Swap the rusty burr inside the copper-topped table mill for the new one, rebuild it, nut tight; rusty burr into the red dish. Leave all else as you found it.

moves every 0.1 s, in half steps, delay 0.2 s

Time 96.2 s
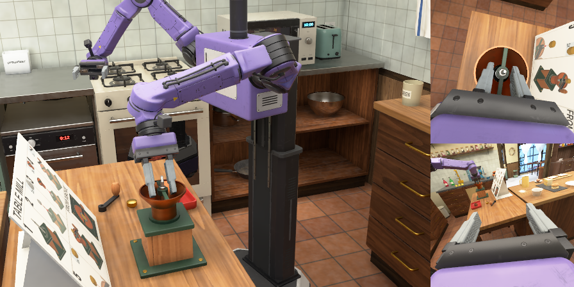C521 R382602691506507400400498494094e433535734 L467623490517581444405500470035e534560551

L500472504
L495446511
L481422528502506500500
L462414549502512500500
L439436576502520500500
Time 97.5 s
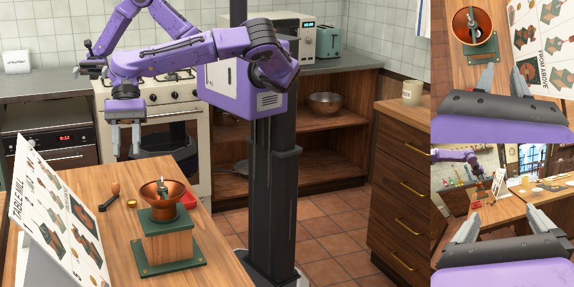C521 R382602691506507400400498494094e433535734 L442611519501583444400501500035e524551559

L427600579504526501500
L434612571504524501500
L443614563504522501500
L454602552502518500500
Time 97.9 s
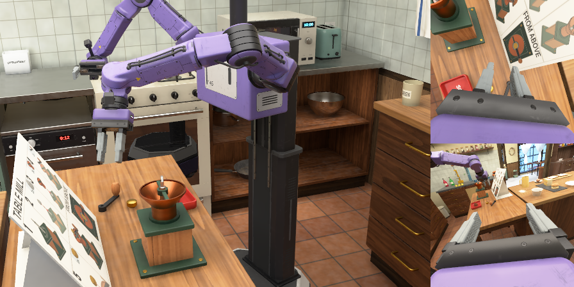C521 R382602691506507400400498494094e433535734 L428623535492584446401501516035e514556561

L467582540502512500500
L481550525
L491524511500504502500
hold
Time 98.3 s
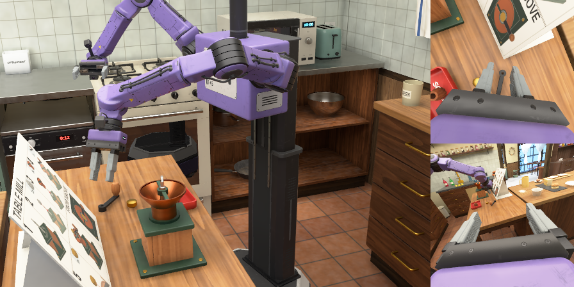C521 R382602691506507400400498494094e433535734 L420640544487585449404501527035e505564563

L500502500
hold
hold
L500524496
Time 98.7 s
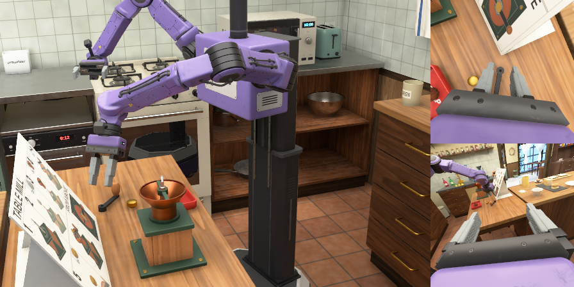C521 R382602691506507400400498494094e433535734 L419643546485585449404500529035e504566563

L499546492
L499566490
L497572488
L497566490
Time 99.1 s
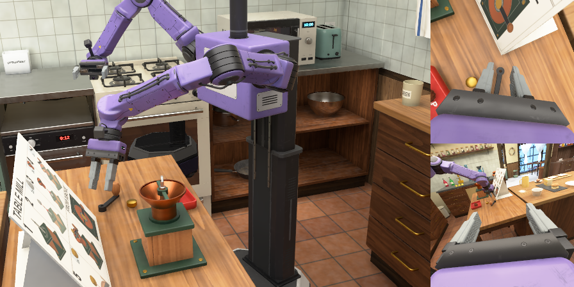C521 R382602691506507400400498494094e433535734 L418649545485585449404500528035e503569563

L497556494
L500536496
hold
hold
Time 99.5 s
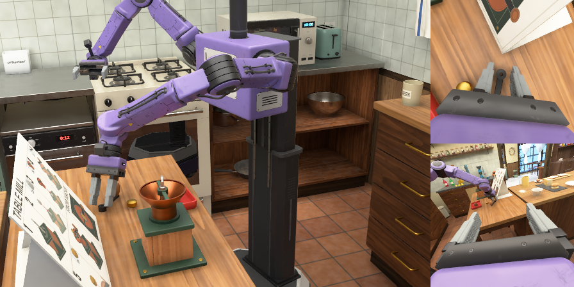C521 R382602691506507400400498494094e433535734 L418658543485585449404500528035e501574563

L500500500500500500465
L500500500
hold
hold
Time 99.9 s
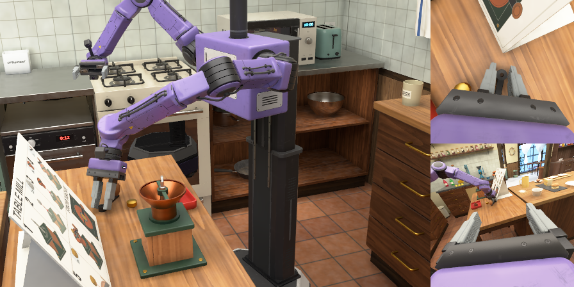C521 R382602691506507400400498494094e433535734 L418660543485585449404500528021e501575563

L500498500
L500484500
L500470500
L500458500
L502458500
L502470502
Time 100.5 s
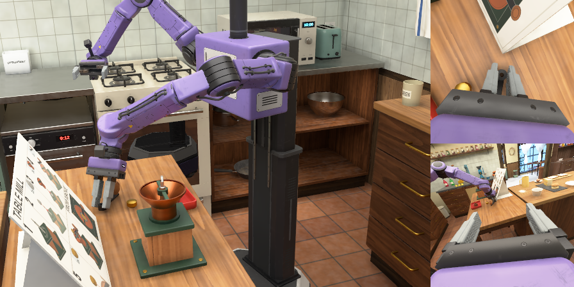C521 R382602691506507400400498494094e433535734 L418658543485585449404500529021e501574563

L500482500
hold
L500498500
hold
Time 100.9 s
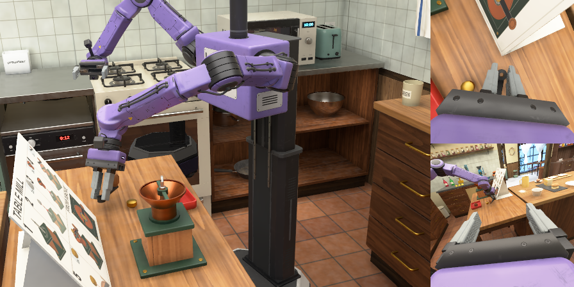C521 R382602691506507400400498494094e433535734 L418652543485585449404500529021e502571563

hold
L505474495502496500500
L511446491502494500500
L516408482502490500500
L523384475502486500500
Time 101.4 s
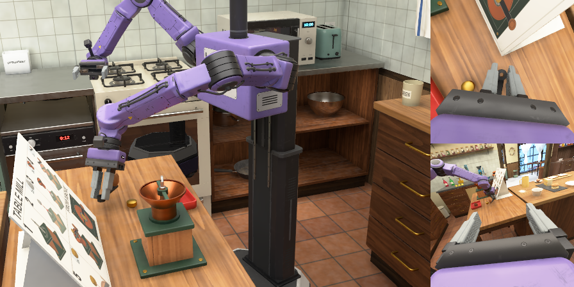C521 R382602691506507400400498494094e433535734 L418652543485585449404500528021e502571563

L534372466502480500500
L545372454502476500500
L559384440502470500500
L570398427504464500500
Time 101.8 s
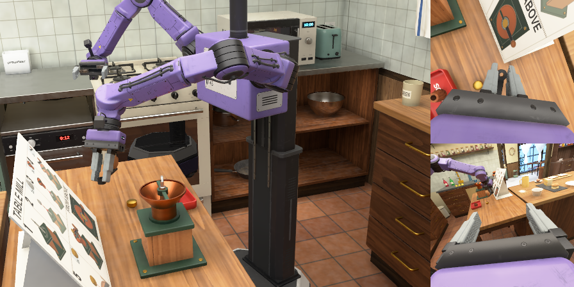C521 R382602691506507400400498494094e433535734 L421635539489585449402500521021e507562562

L582418413504458500500
L591432404504456500500
L597448400504456498500
L598458395504458498500
